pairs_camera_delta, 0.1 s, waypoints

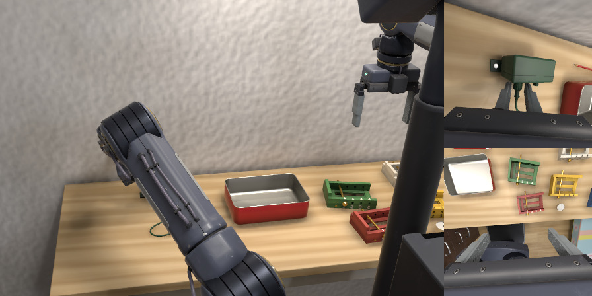R 352 -64 1145, -3 88 47, 98 -7 19, 110. L -174 108 1379, 34 65 68, 90 -43 -4, 23. Base. Camera 798, 3 -88 -47

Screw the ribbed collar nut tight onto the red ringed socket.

R: position x=+1 y=+0 z=+0 | L: position x=+0 y=+1 z=+0 rotation rx=+0.6 ry=+1.2 rz=-2.4 grip=-7 | base forward=+0 left=+0 turn_left=+0.0
